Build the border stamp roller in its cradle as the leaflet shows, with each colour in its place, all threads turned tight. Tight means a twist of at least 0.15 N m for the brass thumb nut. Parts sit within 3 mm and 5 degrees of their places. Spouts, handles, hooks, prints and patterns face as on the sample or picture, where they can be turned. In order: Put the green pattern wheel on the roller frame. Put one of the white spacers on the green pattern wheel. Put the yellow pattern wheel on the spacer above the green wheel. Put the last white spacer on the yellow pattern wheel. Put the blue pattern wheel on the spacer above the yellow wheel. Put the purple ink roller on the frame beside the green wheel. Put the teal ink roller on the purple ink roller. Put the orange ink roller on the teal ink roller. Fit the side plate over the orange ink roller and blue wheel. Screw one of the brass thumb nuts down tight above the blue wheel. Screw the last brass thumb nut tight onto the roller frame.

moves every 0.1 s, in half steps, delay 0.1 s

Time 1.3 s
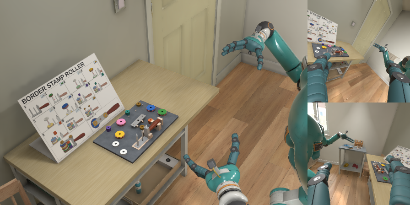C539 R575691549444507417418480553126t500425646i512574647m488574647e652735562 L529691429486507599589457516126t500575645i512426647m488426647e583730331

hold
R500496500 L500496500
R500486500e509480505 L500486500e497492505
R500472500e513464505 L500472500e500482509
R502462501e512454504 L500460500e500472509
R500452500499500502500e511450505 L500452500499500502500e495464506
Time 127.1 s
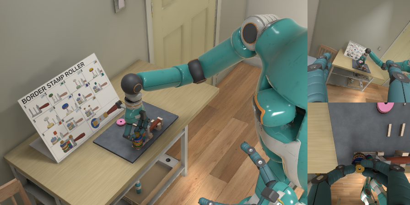C539 R472735493500600500559500581011t500485629i512512630m488514631e530695535 L529652373431507572563457565126t500575645i512426647m488426647e629694330

R500500500500500500500
Rt500504498i500498499m500496498
Rt500501499i500499499m500498499
Rt500499500i500501500m500501500
Rt500498500i500502500m500502500
Rt500497500i500503500m500504500
Rt500496500i500504500m500505500
Rt500495500i500507500m500505500
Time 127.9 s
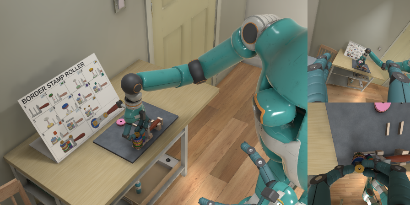C539 R472735493500600500560500580016t500482630i512514630m488517631e530695535 L529652373431507572563457565126t500575645i512426647m488426647e629694330

Rt500497500m500503500
Ri500504500
hold
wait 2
R500498500500454500500
R503496499500408500500
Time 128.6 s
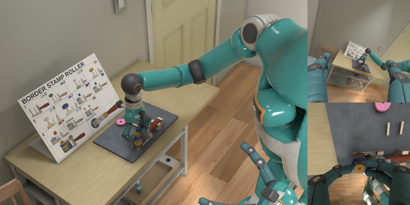C539 R472735493500600500560500580025t500478630i512521630m488520631e530695535 L529652373431507572563457565126t500575645i512426647m488426647e629694330

R503496499502392501500
R503498499502392501500e484460532
R502500501500392500500
R500500500500392500500
R500500500500394500500
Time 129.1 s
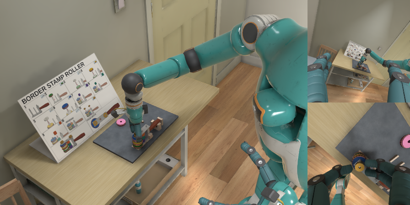C539 R472735493500600500469500595025t500478630i512521630m488520631e526685543 L529652373431507572563457565126t500575645i512426647m488426647e629694330

R500498500500392500500
R501500503500390500500
R501500503500394500500
R500500500500392500500
R500500500499392502500
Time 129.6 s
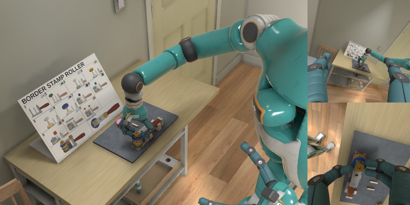C539 R472735494501600500403500522025t500478630i512521630m488520631e523677548 L529652373431507572563457565126t500575645i512426647m488426647e629694330

R499500502499392502500
R499500502502392501500
R499500502502392501500
R500500500500392500500
R499500502500392500500
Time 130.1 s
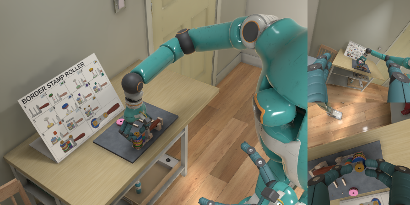C539 R472735494500600500431500428025t500478630i512521630m488520631e520670550 L529652373431507572563457565126t500575645i512426647m488426647e629694330

R499500502500392500500
R498498499502392501500
R498500499502390501500
R500500500500392500500
R498500499500392500500
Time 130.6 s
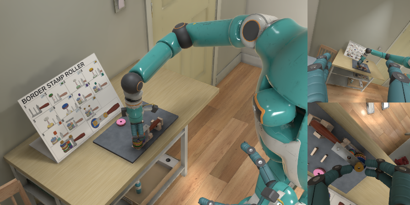C539 R472735494500600500527500404025t500478630i512521630m488520631e518664551 L529652373431507572563457565126t500575645i512426647m488426647e629694330

R498500499500392500500
R498500499499392502500
R500500500501392503500
R500500500502392501500
R500500500500392500500
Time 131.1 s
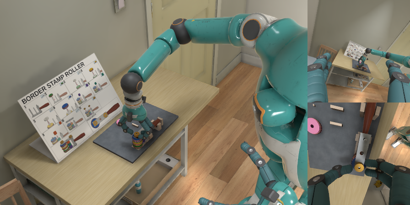C539 R471735494500600500596500473025t500478630i512521630m488520631e516660551 L529652373431507572563457565126t500575645i512426647m488426647e629694330

R501500498500400500500
R501502498500436500500
R500504500
hold
hold
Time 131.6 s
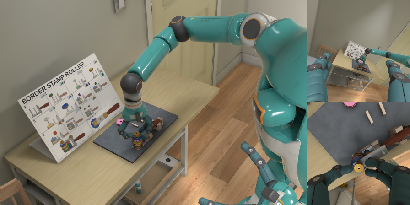C539 R471735494501600500591500541025t500478630i512521630m488520631e515658551 L529652373431507572563457565126t500575645i512426647m488426647e629694330

hold
Rt500506500i500495500m500495500
hold
R500500500500502500500t500506500m500495500
Rt500501500i500495500m500495500
R500500500500502500500t500498500i500495500m500495500
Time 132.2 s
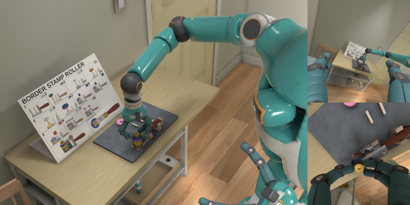C539 R471735494501600500592500540016t500483630i512516630m488516631e515658551 L529652373431507572563457565126t500575645i512426647m488426647e629694330

R500500500500508500500i500495500m500495500
R500500500500540500500t500500499i500500499m500499499
R500500500500576500500t500504498i500500499m500499499
R498500499500594500500t500507497i500499499m500498498
R498500499500598500500i500497499m500497498
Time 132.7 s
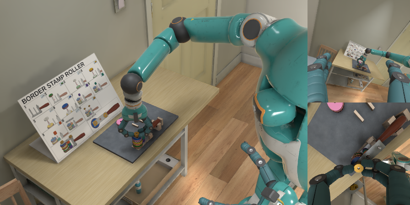C539 R471735494500600500599500510014t500482629i512513630m488513631e516659551 L529652373431507572563457565126t500575645i512426647m488426647e629694330

R500500500500598500500t500506497i500495498m500495497
R500500500498598499500t500505498
R500500500498598499500m500495498
R500500500500592500500
R501500498500558500500
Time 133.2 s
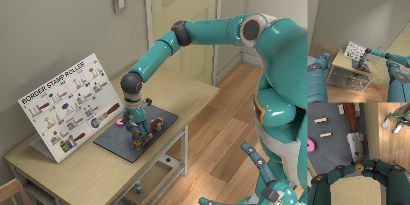C539 R471735494500600500567500426011t500484629i512513630m488513630e518663551 L529652373431507572563457565126t500575645i512426647m488426647e629694330

R501500498500520500500
hold
hold
R498500499500540500500
R500500500498584499500
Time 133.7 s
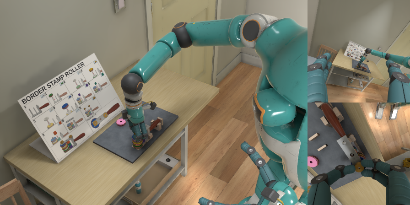C539 R471735494500600500546500411011t500484629i512513630m488512630e518664551 L529652373431507572563457565126t500575645i512426647m488426647e629694330

R500500500498598499500
R500500500499598497500
R500500500501600498500
R499500497500600500500
R499498497500598500500e505514498
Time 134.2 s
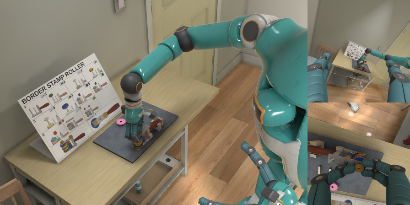C539 R471735494501600500461500408011t500484629i512513630m488512630e520668550 L529652373431507572563457565126t500575645i512426647m488426647e629694330

R500500500498594499500
R500500500500558500500
R498498499
R498498499500502500500
hold
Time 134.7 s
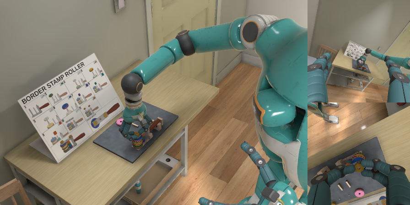C539 R472735494500600500414500449011t500484629i512513630m488512630e521671550 L529652373431507572563457565126t500575645i512426647m488426647e629694330

Rt500507496i500494497m500495497
R498500499500500500500t500513493i500490494m500490495
R498500499500502500500t500517489i500486491m500486492
Rt500517489
R501498498500502500500t500517489i500485491m500486492
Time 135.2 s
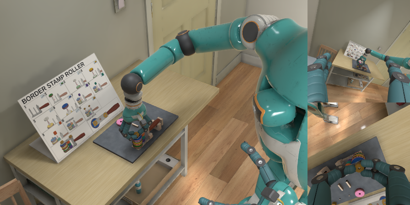C539 R471735494500600500414500450009t500486629i512512630m488511630e521672550 L529652373431507572563457565126t500575645i512426647m488426647e629694330

Rt500517490
R498498499500508500500
R498498499500548500500
R501498498500580500500
R501498498500560500500
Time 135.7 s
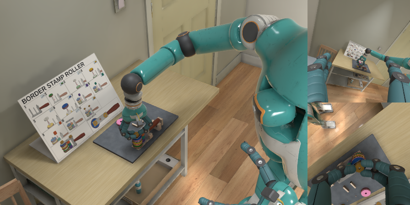C539 R471735494500600500404500473009t500486629i512512630m488510630e521673549 L529652373431507572563457565126t500575645i512426647m488426647e629694330

hold
R498498499500504500500
hold
R500498500500506500500
R500498500500530500500
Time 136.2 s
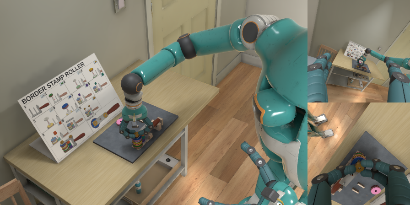C539 R472735494500600500400500491008t500486629i512512630m488511630e522675549 L529652373431507572563457565126t500575645i512426647m488426647e629694330

R500498500500552500500
R500498500500540500500
hold
R499498497500502500500
hold
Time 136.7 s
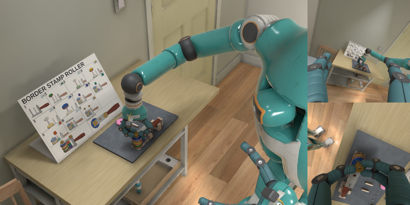C539 R472735494500600500402500518009t500486629i512512630m488511630e523677548 L529652373431507572563457565126t500575645i512426647m488426647e629694330

hold
R500498500500548500500
R500498500498590499500
R500500500498566499500
hold
